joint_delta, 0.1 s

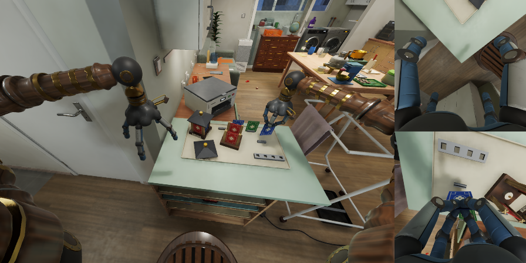R joints 56 91 -91 84 91 -89 -25, 756 -428 180, 1 0 -100, 60 80 1, 2, tips 0 -11 177, 10 -1 177, -1 11 177, -11 0 178. L joints 60 98 -77 129 105 -95 160, 514 231 296, 0 0 -100, 0 -100 0, 195, tips 0 110 179, 110 0 179, 0 -110 179, -110 0 179. Torso joints 263. Base. Camera 118 3 730, 71 3 -71, 5 -100 0

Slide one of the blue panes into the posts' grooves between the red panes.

R499525524492528475405498t500525482i464501470m501464470r536499470 L500501501499501500499500 B500500500
